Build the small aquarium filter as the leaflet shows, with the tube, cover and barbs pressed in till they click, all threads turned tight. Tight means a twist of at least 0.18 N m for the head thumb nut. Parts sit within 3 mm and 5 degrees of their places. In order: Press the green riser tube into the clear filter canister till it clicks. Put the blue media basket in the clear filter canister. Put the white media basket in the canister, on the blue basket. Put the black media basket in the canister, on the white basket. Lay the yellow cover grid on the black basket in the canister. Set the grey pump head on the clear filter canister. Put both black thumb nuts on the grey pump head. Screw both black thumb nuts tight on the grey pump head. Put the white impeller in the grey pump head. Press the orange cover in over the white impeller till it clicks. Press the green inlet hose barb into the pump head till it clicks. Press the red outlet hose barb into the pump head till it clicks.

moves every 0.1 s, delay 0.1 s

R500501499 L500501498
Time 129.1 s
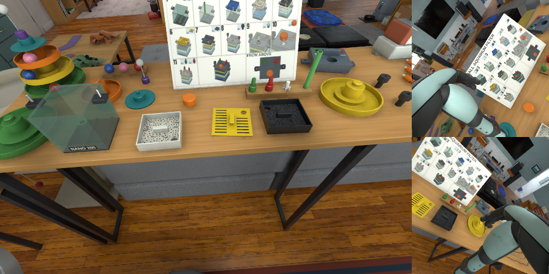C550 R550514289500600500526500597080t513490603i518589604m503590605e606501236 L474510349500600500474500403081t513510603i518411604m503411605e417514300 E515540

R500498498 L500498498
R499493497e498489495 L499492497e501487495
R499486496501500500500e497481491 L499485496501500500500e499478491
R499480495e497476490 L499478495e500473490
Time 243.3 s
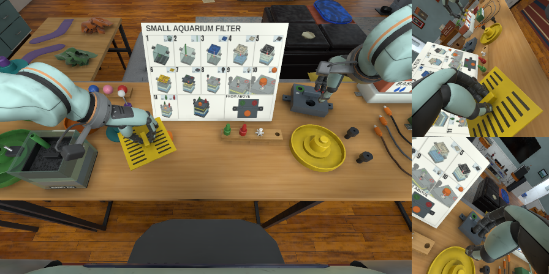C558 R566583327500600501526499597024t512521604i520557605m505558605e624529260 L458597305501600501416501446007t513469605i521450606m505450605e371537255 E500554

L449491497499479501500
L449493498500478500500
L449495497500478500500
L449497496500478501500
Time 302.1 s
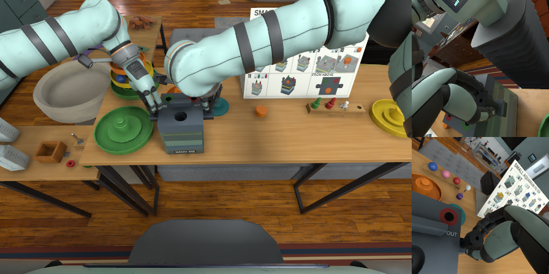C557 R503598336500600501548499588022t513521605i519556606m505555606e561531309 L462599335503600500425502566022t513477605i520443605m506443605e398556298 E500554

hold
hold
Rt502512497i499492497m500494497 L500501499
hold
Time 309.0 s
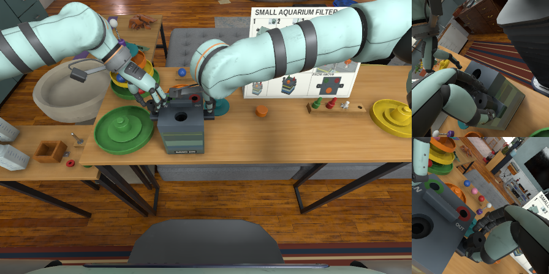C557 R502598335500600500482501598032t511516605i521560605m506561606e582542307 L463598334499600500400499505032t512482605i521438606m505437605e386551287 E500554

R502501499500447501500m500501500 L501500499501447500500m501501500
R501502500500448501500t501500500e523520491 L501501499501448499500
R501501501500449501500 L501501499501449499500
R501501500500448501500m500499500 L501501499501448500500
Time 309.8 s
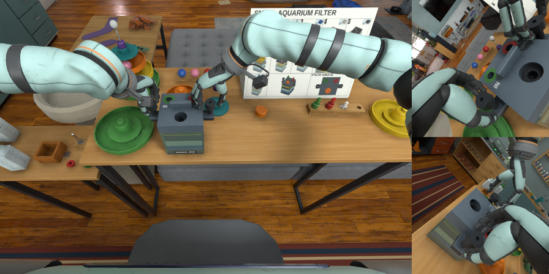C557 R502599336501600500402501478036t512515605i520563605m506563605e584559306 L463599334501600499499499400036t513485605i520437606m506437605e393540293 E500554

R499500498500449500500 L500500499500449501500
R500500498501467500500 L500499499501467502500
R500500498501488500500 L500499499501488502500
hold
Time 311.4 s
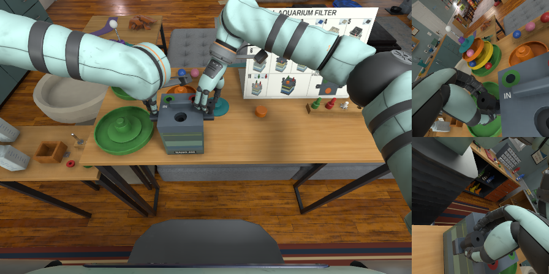C557 R502599335499600500431500428027t512518605i520559605m506558605e574559309 L463599334499600500555501416026t513480605i520441606m506441605e406533300 E500554

R500500499500506500500t500499500i500495500m500495500 L500501499500506500500t500495500m500505500
R500500498500524500500t500501500i500499500m500499500 L501501498499524500500t500498499i500504499m500501499
R501501498500543500500t501507499i500498499m500497499 L501501498499543500500t500493498i500507498m500502498
R501501499500552500500t502513497i499496498m500496497 L500501498500552499500t501489497i499510498m500505498e457520471
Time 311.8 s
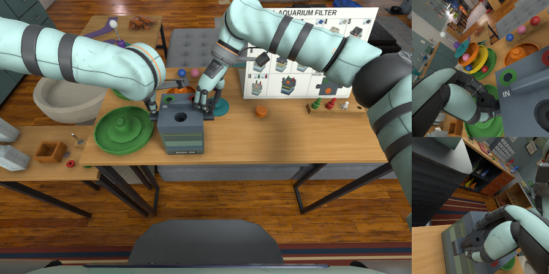C557 R502599335500600500414500449025t512518605i520555606m506555606e582560307 L463599334499600499531499405023t513478605i520442606m506443605e397539296 E500554

R501500499500553500500t502515496i499494498m499493497 L501501498500553499500t501487497m500506498
R501500498500554501500 L501500498500554500500i498510498
R501500498501553501500i499494499m499492498 L500501497500554500500m499507498
R501500498500553501500m500492497 L501501498500554499500
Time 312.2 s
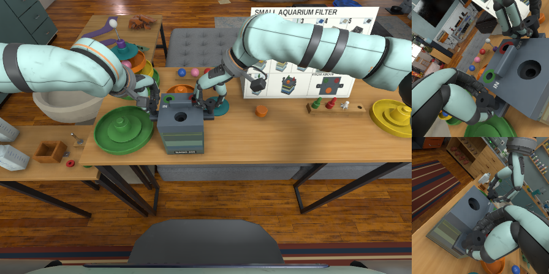C557 R502599335501600500404501527022t512521604i520555605m505556605e593551303 L463598334498600499452498412021t512477604i520442606m506443605e384543284 E500554

R501500498500553501500t501512497i499493498 L501500499500553499500m500506498
R501500498500553500500 L501500499500553499500
R501500498500553500500 L501501499499553499500
R501500499501554500500 L501501499499554499500
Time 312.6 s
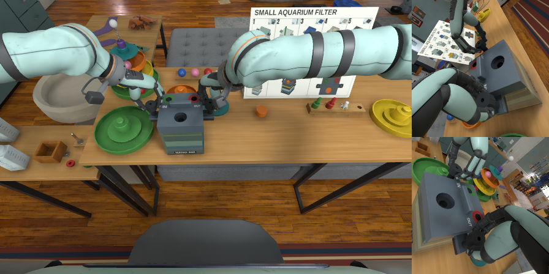C557 R502598335499600499453501588021t512521604i520555605m506556605e585542306 L463598334498600500403499474021t513477604i520442606m505444605e384548286 E500554

R500500499501554499500 L500500498500554499500
R500500498500554499500 L500500497500553500500
R500499497500550499500 L500500497500550500500
R500499497501531498500 L500500498500531500500
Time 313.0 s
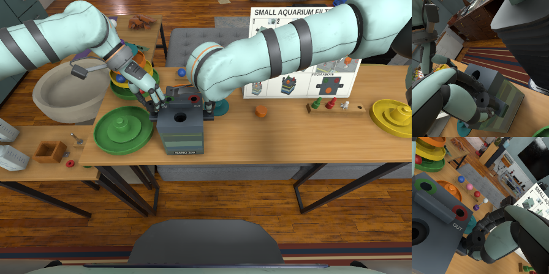C557 R502599335498600500532501595021t512521604i520555605m506556605e564530308 L463598334500600500415500552021t512477604i520443606m505444605e397554296 E500554

Lt502490497i499508497m500505498
L500500497501501501500t502491498i499508498m500504499
hold
Rt502508499i499496499m499493498 Lt502489497
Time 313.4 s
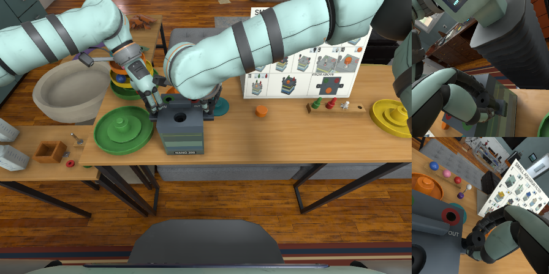C557 R502598334500600501548500588021t511521604i520554605m506556605e560528307 L463598334500600500426500567022t512478604i520443606m505444605e399554298 E500554

Rt502506499i500497499m500496498 Lt501492498i500505499m500503499
R500500499500499500500t500502500i500499500m500499500 L499500498500498500500t500498500i500501500m500501500
R500500498500498500500t500500499i500501500m500501500 L499500498500497500500t500501500i500499500m500499500
R501500498500498500500t500499500i500501500m500501500 L500500498500497501500t500501500i500498500m500498500
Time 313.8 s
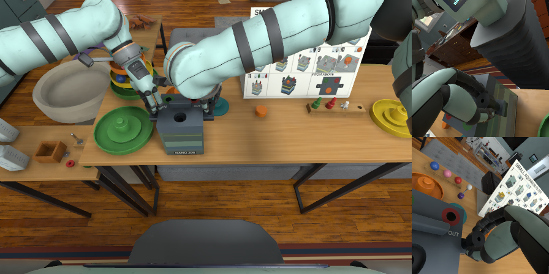C557 R502598335500600501547500588024t511520604i520556605m505557606e560528307 L463598334500600500425500566024t512479605i520442606m505443606e398554298 E500554

R500500498500491500500t500498500i500502500m500502500 L500500498500490501500t500502500m500498500
R500500498500471500500t500497500i500502500m500502500 L500501498500471500500t500503500i500498500m500498500
R500501498500454500500t500496500i500505500m500506499 L500501498501454500500t501505500i500495500m500495500e471492477
R502501499500448500500t501497500i500505500 L501500499501448500500m500495500
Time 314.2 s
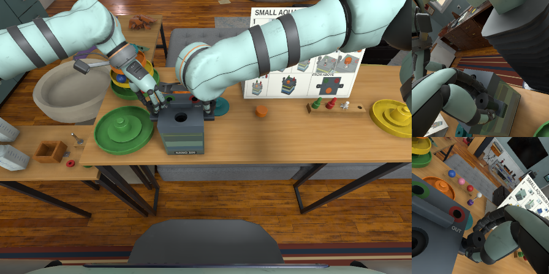C557 R502598334500600500508500600030t511517604i520559605m505561606e573535308 L463598334499600500405499531031t512482605i520439606m505439606e391553292 E500554

R503501499500447500500 L501501499500446500500i500498499m500495499
R502501499500447501500m500501500 L501501499500446500500m500499500
R501501499500447501500 L501500499501447499500
R501501500500448501500m500499500 L501500498501449499500
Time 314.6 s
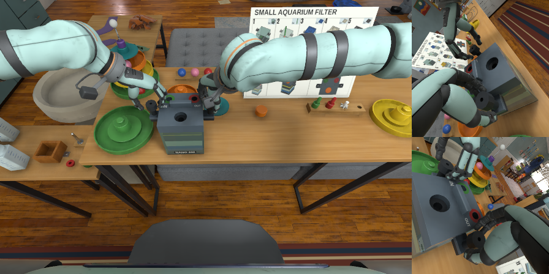C557 R502598335501600500433501575035t512515604i520563605m505564605e590547304 L462598334499600500413499451036t513485605i520437605m505436605e382544283 E500554

R501501500500448501500 L501501498500449500500m500501500
R500500500500448501500 L501501499501448500500
R500500501500448501500 L501500500501446500500
R500501500500447500500 L501499501501446499500
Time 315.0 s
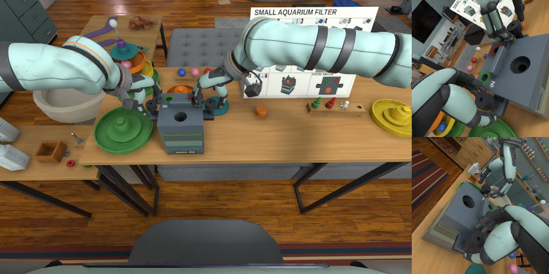C557 R502598335500600500400500505035t512515604i520563605m505563605e591554304 L463598334500600499473499404035t513485605i520437605m505437606e387540288 E500554

R500501499500446500500 L501500500501446500500
R500500498500446500500 L500501499501446501500
R500500498500451500500 L500500499501452502500
R499501498500471500500 L500499499500472502500
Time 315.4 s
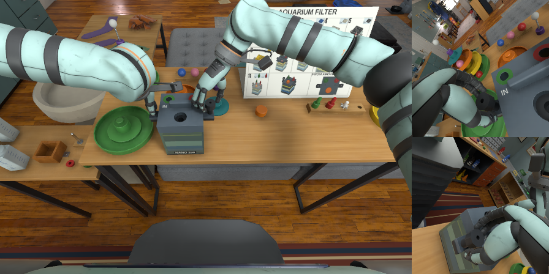C557 R502598335499600500426499432035t512515604i520563605m505563605e575558309 L463598334501600500549500413035t513485605i520437605m505437605e404533299 E500554

L500499499500490501500
R500500497 L500500498
hold
hold
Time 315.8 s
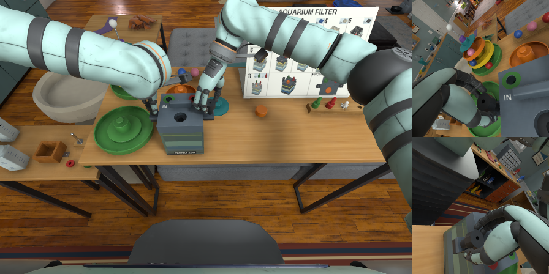C557 R502598335500600500432500427035t512515604i520563605m505563605e573558310 L463598334500600501556501417035t513485605i520437605m505437605e407531300 E500554

Ri500499500 Lt500499500m500501500
R501502499t500505500i500495500m500496500 L501502499t500494500i500504500m500505500
R501502498500501500500 L501502498500501500500m500505500
Ri500495500m500496500 L500502498500502500500t500495500i500504500m500506500
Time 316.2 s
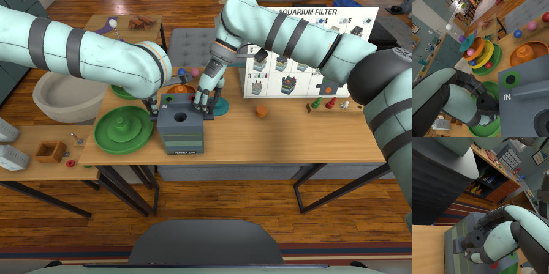C557 R502598335500600500432500427028t512518604i520559605m505560605e573558309 L463598334500600500556500417028t513481605i520440605m505440606e407531300 E500554

R500501498501501500500t500504500i500495500m500496500 L500501498t500495500i500504500m500506500
R500501498501502500500t500501500i500495500m500496500 L500500498500502500500t500500499i500504501m500506500
R500501499500506500500t500499500i499500500m500496500 L500501499500506500500t500499499i500499500m500502499
R500501499500524500500m500496500 L501501499500524500500t500494498i500501499m500503498
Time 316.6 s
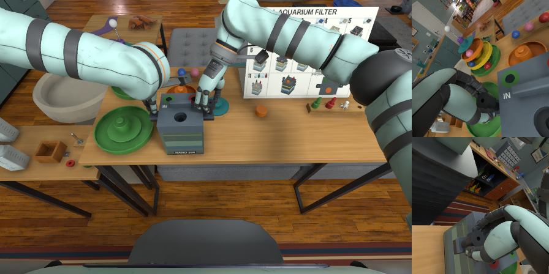C557 R502598334500600500428500430025t512519604i520556606m505556605e575559309 L463598334500600500551500414025t513480604i520442606m505444606e406532300 E500554

R501501499500544500500m500498500 L501501498499543500500t500487498i499503499m500505498
R501500498500552500500t501506499i500495499e539490487 L500501498500551500500t500485496i499506498m500507497
R501500498500553501500t501511498i500493498m500496498 L500500498500554500500t500486497
R501500499500553501500t502515497i499491498m500494497 L500501498500554500500m500508497
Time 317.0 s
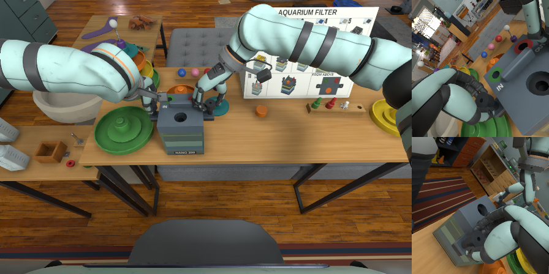C557 R502599335501600500400501496023t512520604i520555605m506556605e590555304 L463599334499600499482499402022t514477604i520442605m505443606e389542289 E500554

R501501499500553501500 L500501499500554499500t499488497m500509497
R501500498500552501500t503513497m499494498 L500501499500553499500t499489497
R501500498500552501500 L500500499500552499500
R500501498501552500500t503512497 L500500499500552499500
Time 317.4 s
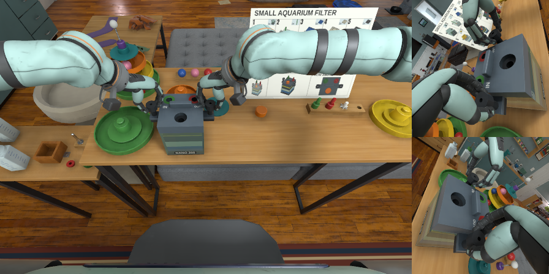C557 R502599335500600499427501569022t511522604i520556606m505556605e591545303 L463599334498600500416498445022t514477604i520442605m506442606e383544283 E500554

R500500498501553500500 L501500499500553499500
R500500498500554500500 L501500499499553499500
R500500498500554500500 L501500498499553499500
R500500498501554499500 L501500498500554499500
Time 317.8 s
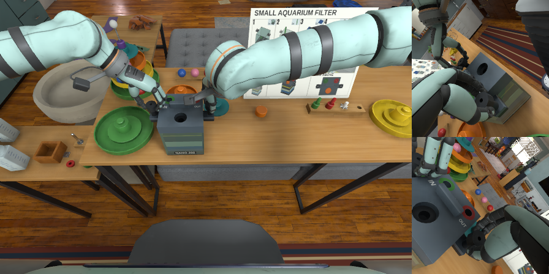C557 R502599334499600499500501600022t511522604i520556606m505556605e575536307 L463599334499600500403499523022t513477604i520443605m506443606e389552291 E500554

R500500498501551499500 L501500498500551500500e535502528
R500499498501533499500 L501500498500533500500
L501500498500512501500
R500500498500502499500 Lt499490497i500504499m499508497
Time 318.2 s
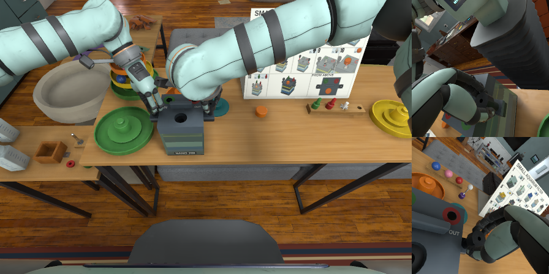C557 R502599334499600500548500588022t511522604i520556606m505556605e560528307 L463599334500600500426500567022t513478604i520443604m506443606e399553298 E500554

Lt499492498i500502500m499506498
Lt499491498
Rt504510498 Lm500506498
Rt504511497i499491497 L500499497
hold
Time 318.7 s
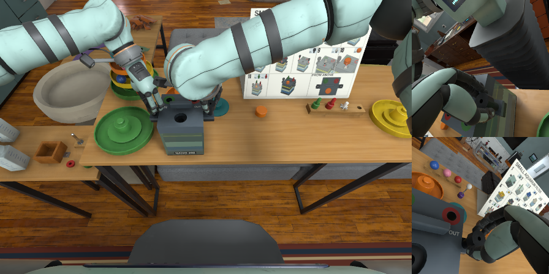C557 R502599335500600500548500588022t512521604i520556606m505556605e560528307 L463599334499600500426500567023t512478604i520443605m505443606e399553298 E500554

Rt503512497
Lt501488497i499503499m500507497
Lt501487497i499504499m500508497
Lt501486496
Rt502507499i499495499m500497499 Lt500492499i500502500m500504499
R500500498500499500500t500501500i500499500m500499500 L501499498500499500500t500499500i501500500m500501500
R500500498500498500500t500499500i500501500m500501500 L501499498500498500500t500501500i500499500m500499500
